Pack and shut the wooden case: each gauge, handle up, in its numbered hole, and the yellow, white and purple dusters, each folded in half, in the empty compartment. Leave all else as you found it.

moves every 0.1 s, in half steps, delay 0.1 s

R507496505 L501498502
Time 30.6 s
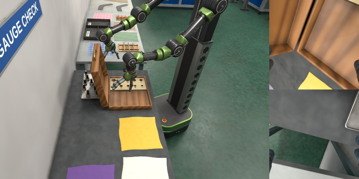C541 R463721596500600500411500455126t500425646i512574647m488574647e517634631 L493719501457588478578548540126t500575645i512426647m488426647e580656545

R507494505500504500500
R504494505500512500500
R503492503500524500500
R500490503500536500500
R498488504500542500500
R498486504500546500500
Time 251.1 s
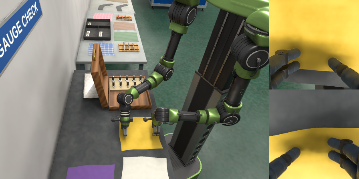C541 R501747431500600502489498599044t500469645i512530647m488530647e561679506 L549747436500600498488502599044t500531646i512470647m488470647e636680419

hold
R501500502
R501502502
R501504502
R501504502
R501504502 L502500499
hold
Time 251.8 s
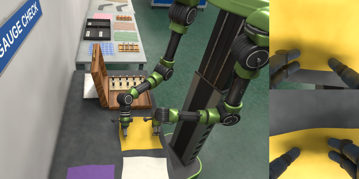C541 R501748431500600502489498599044t500469645i512530647m488530647e561679506 L549747436500600498488501599044t500531646i512470647m488470647e636680419

R501504502
L501500502
R501504502
R501504502
hold
hold
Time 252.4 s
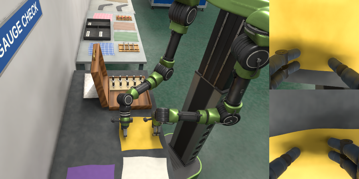C541 R501748431500600502489498599044t500469645i512530647m488530647e561679506 L549747436500600498488502599044t500531646i512470647m488470647e636680419

hold
R501502502500500500500 L501502502
L501504502
R503504503497500500500 L501506502503500500500
L501506502
R503504503497500500500 L501508502504500502500
R503504503497500500500t500499500
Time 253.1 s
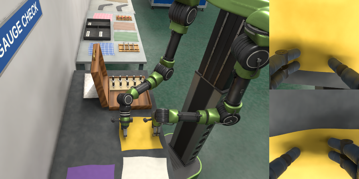C541 R501748431500600501489499599044t500469645i512530647m488530647e561680506 L549748436500600499488501599044t500531646i512470647m488470647e636680419

L501504502503500500500
L501504502
R501504502t500501500
Rt500501500
hold
Ri500501500
Rt500505500i500495500m500495500 Lt500495500i500505500m500504500
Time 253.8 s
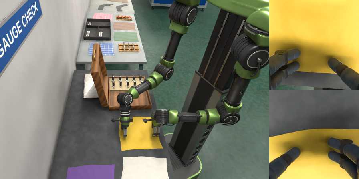C541 R501748431500600500489500599043t500469645i512530646m488530646e561680507 L548748436499600501488499599044t500531646i512470646m488470646e636680419

hold
Rt500505500 Lt500495500
Rt500505500i500495500m500495500 Lt500495500i500505500m500504500
Rt500505500m500495500 Lt500495500m500505500
Rt500505500i500495500m500495500 Lt500495500i500501500
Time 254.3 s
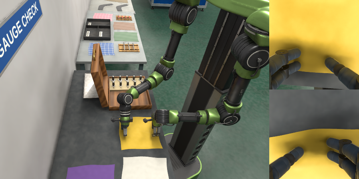C541 R501748432500600501489499599035t500476646i512528647m488528647e561680507 L548748436499600501488499599036t500524646i512471647m488473646e636680419

Rt500505500m500494500 Lt500494500m500505500
Rt500505500i500495500m500499500 Lt500494500m500505500
Rt500505500i500494500 Lt500494500i500501500m500505500
Rt500505500 Lt500494500m500505500
Rt500505500i500499500 Lt500499499m500505500
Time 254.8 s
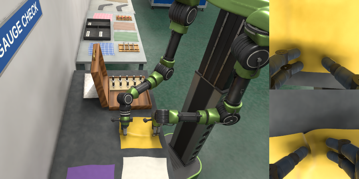C541 R501748432500600501489499599027t500483646i512527647m488527647e561680507 L548748437499600501488499599029t500520646i512470647m488477647e636680419

Rt500505500 Lm500506500
Rt500505500 Lm500506500
Rt500505500 Lm500506500
Rt500506500i500499500 Lt500494498i500504499m500504498
Rt500506500 Lt500486495i500511497m500510496
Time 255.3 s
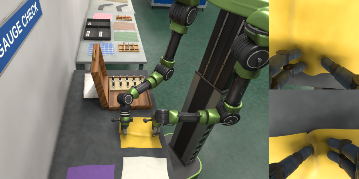C541 R501748431500600500489500599023t500489646i512529647m488528647e561680507 L548748436499600501488499599025t500518645i512472647m488480647e636680419

Rt500502499m500498499 Lt500480491i500516495m500516494
Rt500510495i500490498m500491498 Lt500483492i500515496m500515495
Rt500517491i500483496m500485496 Lt500489495i500511497m500511496
Rt500520489i500480495m500483495 Lt500493498i500507499m500508498
Lm500509497
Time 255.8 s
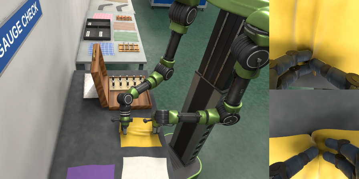C541 R501749432500600500489500599000t500504639i512518644m488515644e561680507 L548749437500600501488499599000t500501639i512488642m488491643e636680419

Rt500509496i500489497m500491498 Lt500493498i500505499m500510497
Lt500492497i500506499m500511497
Rm500491498 Lm500511496
Rt500509496i500491497m500490497 Lt500491496i500506498m500511496
Ri500490497 Lt500490495i500507497m500512495
R501498502t500509495m500489496 L501498502
R503488500t500510494 L501488502t500490495
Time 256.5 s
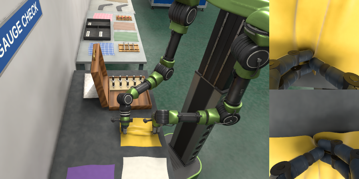C541 R501749431500600500489500599000t500507640i512514645m488515645e561680507 L548749436499600501488499599000t500501640i512489643m488492645e636680419

R503476500i500489496m500488496 L501476502
R503466500 L503466500
R501462502t500509495 L503462500t500490495m500513495
R501462502 L503462500
R501462502t500510495m500490496 L501464502i500508497
